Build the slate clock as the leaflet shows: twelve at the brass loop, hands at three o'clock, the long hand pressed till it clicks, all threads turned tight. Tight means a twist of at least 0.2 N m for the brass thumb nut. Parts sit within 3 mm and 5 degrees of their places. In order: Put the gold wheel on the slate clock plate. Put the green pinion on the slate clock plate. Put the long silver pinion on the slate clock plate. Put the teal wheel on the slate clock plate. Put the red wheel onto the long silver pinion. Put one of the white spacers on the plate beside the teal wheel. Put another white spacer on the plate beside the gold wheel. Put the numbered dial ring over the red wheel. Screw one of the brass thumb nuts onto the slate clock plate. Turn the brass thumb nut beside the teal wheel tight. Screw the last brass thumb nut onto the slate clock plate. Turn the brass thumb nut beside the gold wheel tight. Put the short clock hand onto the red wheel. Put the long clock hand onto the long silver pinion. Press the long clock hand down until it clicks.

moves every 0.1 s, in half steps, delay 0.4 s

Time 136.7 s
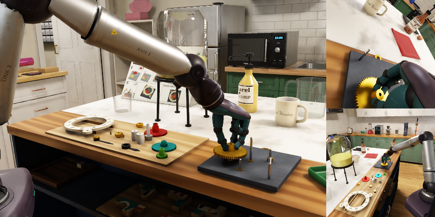C515 R539576438506600498589496545012t516533624i524559625m506560625r490543556l478542551e441485391

R499508498
hold
hold
hold
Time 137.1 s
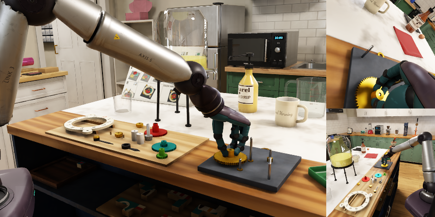C515 R539580438506600498589496545012t516533624i524559625m506559625r490543556l478542551e443486391

Rt500505499i500498500m500497499
R499496498t500501500i500500501m500500501
R499486498t500498500i500502500m500502500
R499470498t500496500i500504500m500504500
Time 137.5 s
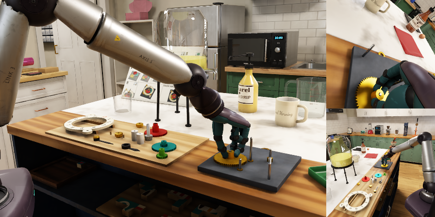C515 R539581438506600498589496545012t516533624i524559625m506559625r490543556l478542551e443486392

R499442498t500493500i500509499m500509499r500499502l500499501
R496420498t499493500r500498506l501497503
R490410503t499497500i500505500m500505500r500499504l500499504
R476416505m500501500r500497504l500499503
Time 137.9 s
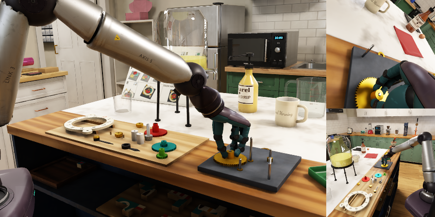C515 R539580438506600498589496545015t516531625i524560626m506561626r490543556l478542551e443486391

R447434516501498502500r500499505l501499505
R414456525503496500500
R388476533503496500500r500501503l501500504
R375490538504496502500r500500502
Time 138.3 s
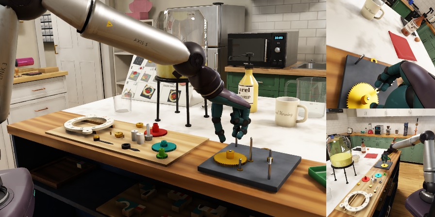C515 R539567438506600498589495545030t515524625i524569625m506569625r490541560l478540554e438483391

R371500540504496502500r500500501
R373510539504494502500
R381522536504494502500
R392534531
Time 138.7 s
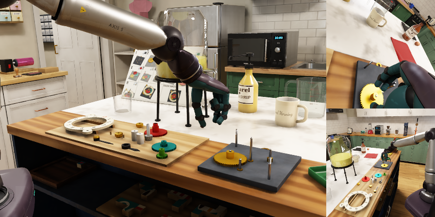C515 R524560443506600499588495547029t515525625i524569625m506569625r490540565l479539559e426478391

R424538520
R455536513501498502500
R481524504
hold
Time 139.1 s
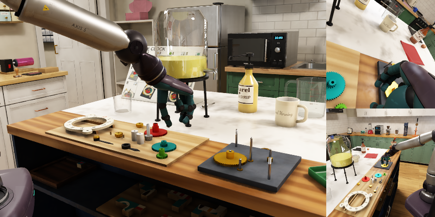C515 R503562450505600502587495550029t515525625i524569625m506569625r490540566l479539560e409474394

hold
hold
R499508498
R497518500
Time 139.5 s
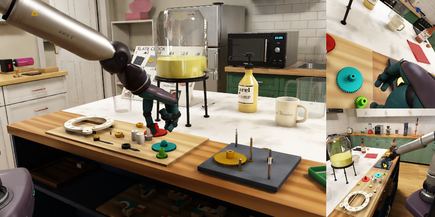C515 R495568452504600502586495550029t515525625i524569625m506569625r490540566l479539560e404474395

R497538500
R497554500
R497562500
R499560498
R499546498
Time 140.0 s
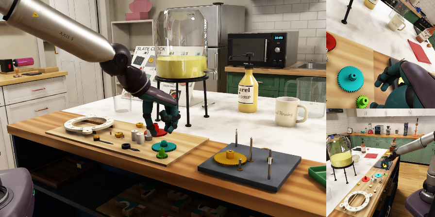C515 R495569452504600502586495550029t515525625i524569625m506569625r490540566l479539560e405474395

R499532498
hold
hold
hold
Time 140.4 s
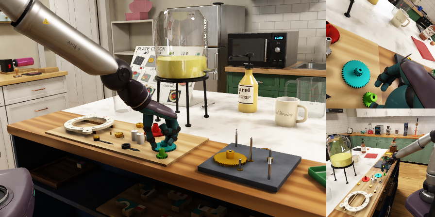C515 R495579452504600502586495550029t515525625i524569625m506569625r490540566l479539560e412475396

hold
R499500498t500506500i500495500m500495500
hold
Rt500505500i500495500m500495500
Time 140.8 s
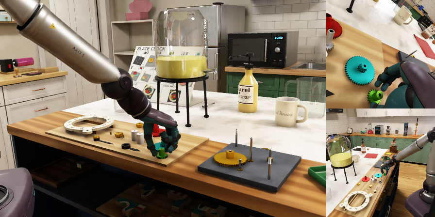C515 R495583453504600502586495551029t515525625i524569625m506569625r490540566l479539560e415475397

Rt500505500i500495500m500495500
Rt500505500i500495500m500495500
Rt500505500i500494500m500495500
Rt500505500i500494500m500495500
Rt500500499i500494500m500499500
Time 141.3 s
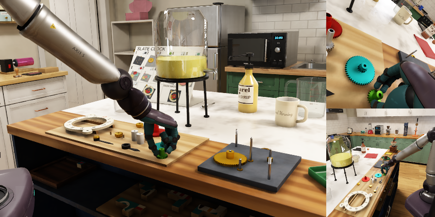C515 R495583453504600502586495550019t515530625i524564625m506564625r490540566l479539560e415475397

Rt500503499i499498499m500499499
Rt500508497i499498498m500497498r500500498l500500499
Rt501510497r500500497l500500497
Rt501508498
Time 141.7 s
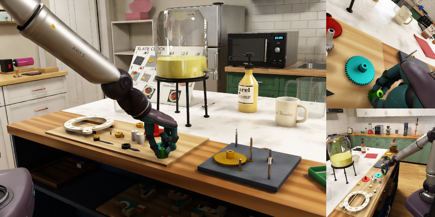C515 R495583453504600502586495550009t515534625i524558626m506559626r490540566l479539560e415475397

R499492498t501506499r500500497l501500497
R499482498r500500497
R500460497i499496499l501501498
R499436496t500507498r500501498l500501498
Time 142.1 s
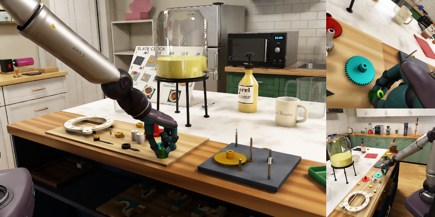C515 R495583453504600502586495550008t515535624i524557625m506559625r490540564l479539558e415475397

R501414494r500501498
R504404495500502500500r500501498l500501498
R522410486500504500500t501507498r500501498
R551424468500510500500
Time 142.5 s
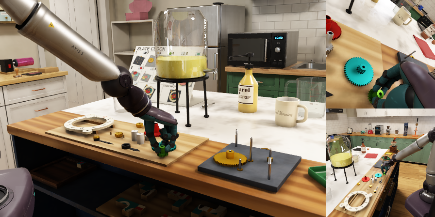C515 R495581453504600502586495550008t515535625i524557625m506559625r490540561l479540555e413475396

R578446451500516500500
R598464437500520500500
R605480434500522500500
R609490432500522500500e576514480
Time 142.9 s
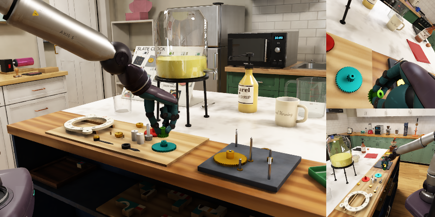C515 R496566452505600502587495549008t515536625i524557625m506559625r490541559l479541553e404474395

R610496434502522499500
R610500431502522499500
R607504433502522499500
R599510439499520498500
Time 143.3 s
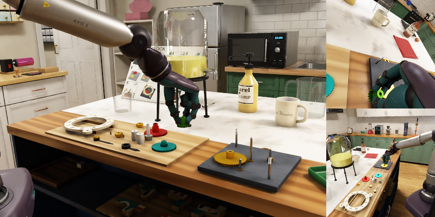C515 R511558443504600502591495540008t515536625i524557625m506559625r490541558l479541553e411474393

R580516450499516498500t501508497m500496498r500501499
R554520466499512498500l500500499
R529518479t501509497m500495498
Ri499496499r499501499
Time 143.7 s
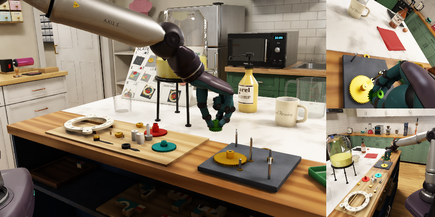C515 R531558432504600502596495528008t515536625i524557625m506559625r490541558l479541553e425478390

Rl500501499
Rt501508498
hold
hold
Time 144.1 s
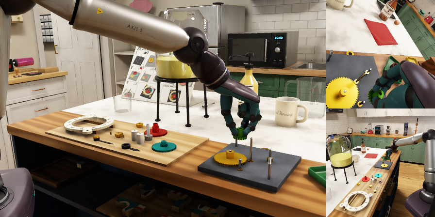C515 R542561425505600501598495520007t515536624i524557625m506559625r490542557l478541552e434481390

R497510500
R494522499
R494542499
R494554499
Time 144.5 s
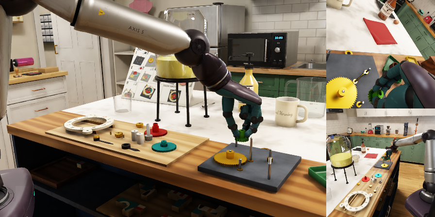C515 R543562424505600501598495520007t515536624i524557626m506558625r489543557l478542551e434482390

R496554498
R498544497
R497530500
R497520500
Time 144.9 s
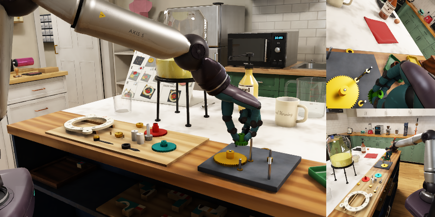C515 R542565425505600501598495520007t516536624i524557626m506558625r489543556l478542551e435482390

R499512498
R499506498
hold
hold
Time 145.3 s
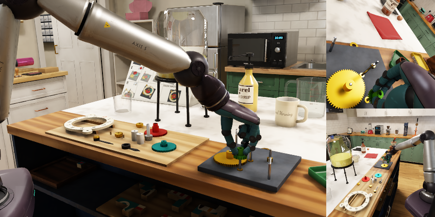C515 R542574425505600501598495520007t516536624i524557626m506558625r489543556l478542551e438483391

R497506500
R499512498
R499520498
R499524498
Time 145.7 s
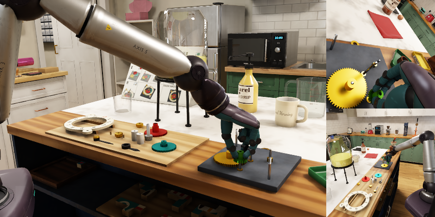C515 R542575425505600501598495520007t516536624i524557626m506558625r489543556l478542551e438484391

R497522500
R497516500
hold
hold
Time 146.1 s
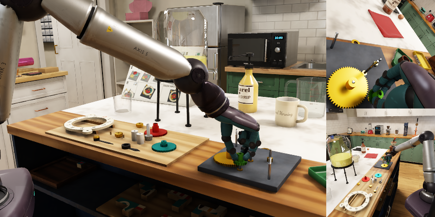C515 R542577425505600501598495520007t516536624i524557626m506558625r489543556l478542551e439484391

R499500498
hold
hold
hold
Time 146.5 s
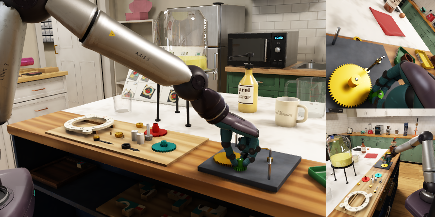C515 R542581425505600501598495520007t516536624i524557626m506558625r489543556l478542551e441485392

Rt500504499i500498499m500498499
R499494498t500499500i500499500m500499500
R499484498t500498500i500502500m500502500
R497470500t500496500i500505500m500504500
R497442500t500492500i500510500m500509500r500500502l500499501
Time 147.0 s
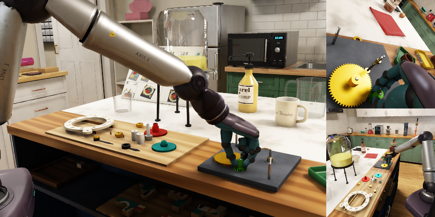C515 R542581425505600501598495520007t516536624i524557626m506558625r489543556l478542551e441485392

R497418500t500493500r500498503l501498505
R492410506501496502500t500496500m500504500r501496505l500499503
R480418517501488502500i499501500r500498505l501498505
R460438544500470500500r500500504l501499504
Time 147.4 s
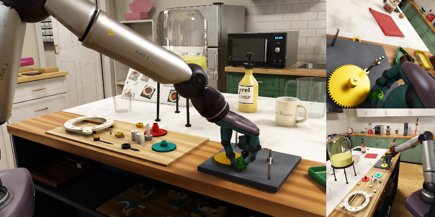C515 R542579424505600501598495520012t515533625i524559626m506560625r489543556l478542551e440484392

R437458567500452500500r500501503
R420476587500440500500r500500502
R410486594500434500500r500500502l500500501e484500460
R406494599501432502500l500500501
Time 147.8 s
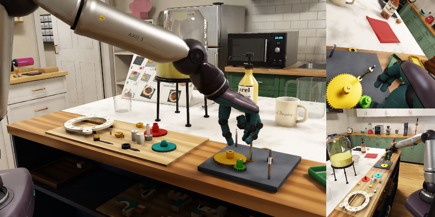C515 R541565426505600501597495522026t515527625i524567626m506567625r490540562l478540555e434482390

R406498599501430502500
R406500599501430502500
R406500599500430500500
R406498599500432500500
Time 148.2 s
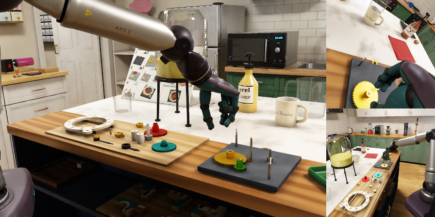C515 R529560439504600502586495551026t515527625i523567626m506567625r490540565l479539559e429480385

R407500601501432502500
R407500601501432502500
R408504598501432502500
R410506594500434500500
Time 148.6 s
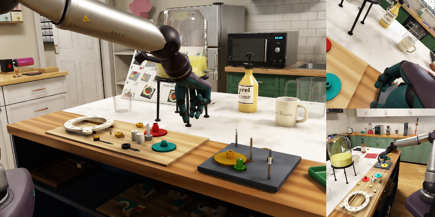C515 R513560456503600503558496581026t515527625i523567626m506567625r490540566l478539559e431482380

R417510587500440500500
R437516567500454500500
R459518542500470500500
R478512521500484500500
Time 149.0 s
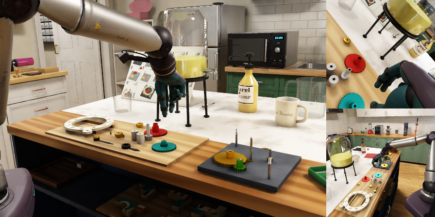C515 R497560474501600504521496598026t515527625i523567626m506567625r490540566l478539559e439486379

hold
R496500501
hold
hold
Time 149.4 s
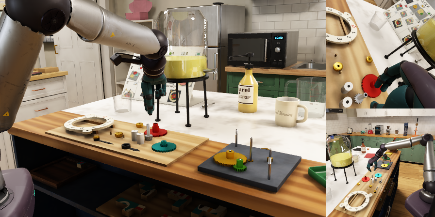C515 R485563486500600503491497600026t515527625i523567626m506567625r490540566l478539559e448491383

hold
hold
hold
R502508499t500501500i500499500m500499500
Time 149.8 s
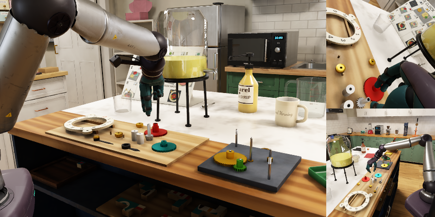C515 R484563487500600503488497599026t515527625i523567626m506567625r490540566l478539559e449492384

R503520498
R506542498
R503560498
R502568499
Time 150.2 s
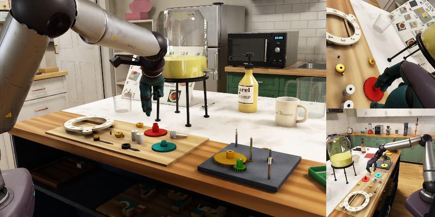C515 R484563487500600503488497599026t515527625i523567626m506567625r490540566l478539559e449492384

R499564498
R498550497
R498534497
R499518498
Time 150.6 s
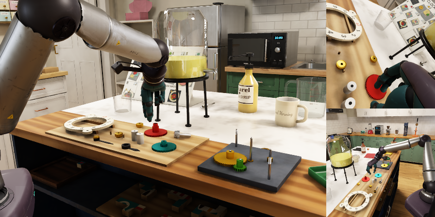C515 R485569488500600503488497599024t515527625i523566626m506566625r490540566l478539559e452494384

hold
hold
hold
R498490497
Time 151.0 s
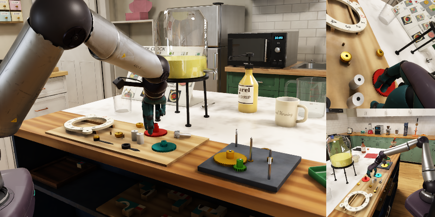C515 R485579488500600503488497599024t515527625i523566626m506566625r490540566l478539559e456497385

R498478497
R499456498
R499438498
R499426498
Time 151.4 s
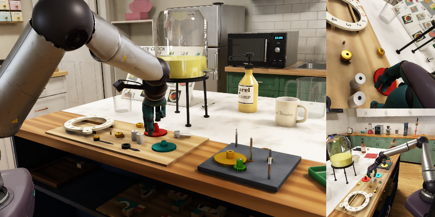C515 R485580488500600503488497599024t515527625i523566626m506566625r490540566l478539559e456497385

R499426498500504500500
R499444498500516500500
R499464498500526500500
R496482498501528502500
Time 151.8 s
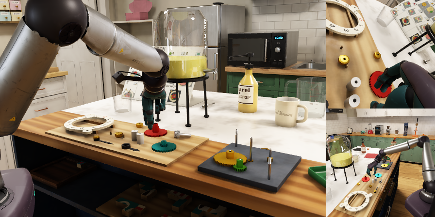C515 R485573488500600503488497599024t515527625i523566626m506566625r490540566l478539559e454495384

R498492497501522502500
R499496496500514500500
hold
hold
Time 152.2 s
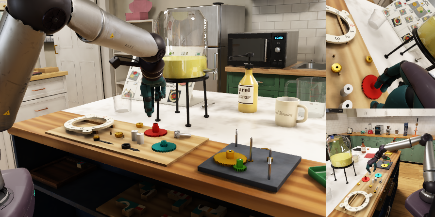C515 R485564488500600503498497600024t515527625i523566626m506566625r490540566l478539559e448490384

R497498500
hold
hold
hold
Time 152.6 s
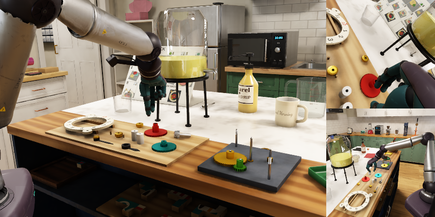C515 R485563487500600503506497600024t515527625i523566626m506566625r490540566l478539559e443487385

B501499500
B505494500
B513483500
B523472500
B531462500
B535457501
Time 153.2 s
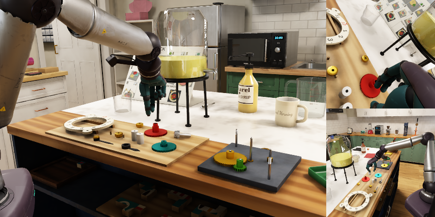C515 R485563487500600503506497600024t515527625i523566626m506566625r490540566l478539559e443487385

B536455501
B534457500
B530463500
B523472500
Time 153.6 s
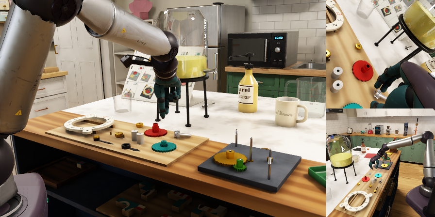C515 R499563477500600503506497600024t515527625i523566626m506566625r490540566l478539559e455487377

B514482500
hold
hold
hold
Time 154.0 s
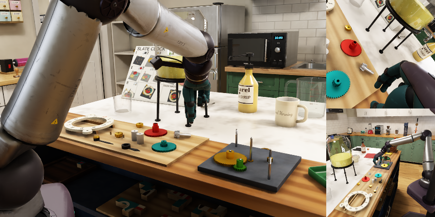C515 R518563464500600504506496600024t515527625i523566626m506566625r490540566l478539559e474487363

hold
hold
hold
hold
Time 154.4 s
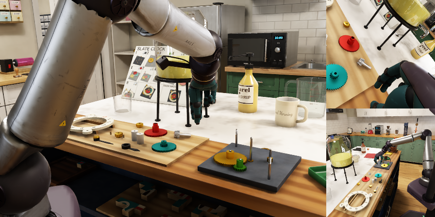C515 R520563462500600503506497600024t515527625i523566626m506566625r490540566l478539559e478487359

hold
Ri501501500
Rt500495501i500507502m499496497
Rt500484502i498520502m499483484
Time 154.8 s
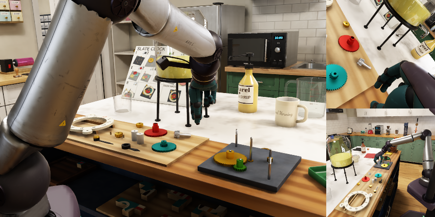C515 R520563462500600503506497600024t515527625i523566626m506566625r490540566l478539559e479487360

Rt500470500i497530500m499477466
Rt500468498i493529497m500485462
Rt500477497i495517497m501496470
Rt500488497i495509497m501499486
Rm501498493
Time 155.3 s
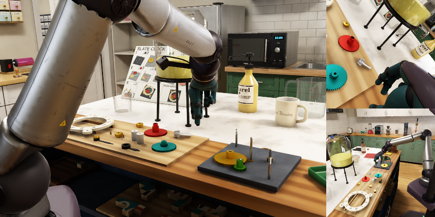C515 R520563462500600503506497600035t515517626i523580628m506554615r490540566l478539559e479487360

Rm500499496
hold
Rt500499500m500501498
Rt500510502i500490502
